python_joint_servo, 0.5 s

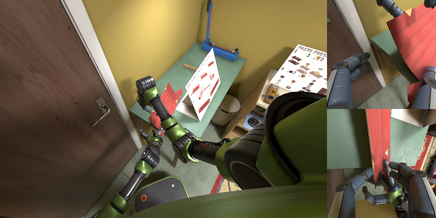R joints -14 19 94 9 -101 148, 532 -122 934, -28 -32 -91, -59 -69 42, 33, tips 0 -26 146, 12 25 146, -12 25 147. L joints -51 -10 93 -36 -24 132, 480 -57 854, 93 12 -35, 2 -96 -27, 118, tips 0 102 128, 12 -33 147, -12 -33 147. Torso joints 668. Base. Head -20 57. Camera 96 -24 1660, 51 -19 -84, -34 -94 0
right.servo_j([-0.249, 0.330, 1.642, 0.158, -1.754, 2.576])
right.gripper.move(0.033)
right.move_thumb(0.000, -0.026, 0.146)
right.move_index(0.012, 0.025, 0.146)
right.move_middle(-0.012, 0.025, 0.147)
left.servo_j([-0.893, -0.178, 1.616, -0.629, -0.414, 2.298])
left.gripper.move(0.118)
left.move_thumb(0.000, 0.102, 0.128)
left.move_index(0.012, -0.033, 0.147)
left.move_middle(-0.012, -0.033, 0.147)
torso.move(0.668)
base.move(0.000, 0.000, 0.000)
head.move(-0.351, 0.999)

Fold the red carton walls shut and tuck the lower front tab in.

right.servo_j([-0.194, 0.282, 1.632, 0.198, -1.641, 2.546])
right.gripper.move(0.024)
right.move_thumb(0.000, -0.025, 0.146)
right.move_index(0.012, 0.015, 0.147)
right.move_middle(-0.012, 0.016, 0.147)
left.servo_j([-0.903, -0.166, 1.587, -0.650, -0.471, 2.269])
left.gripper.move(0.122)
left.move_thumb(0.000, 0.107, 0.124)
left.move_middle(-0.012, -0.032, 0.147)
head.move(-0.352, 0.999)
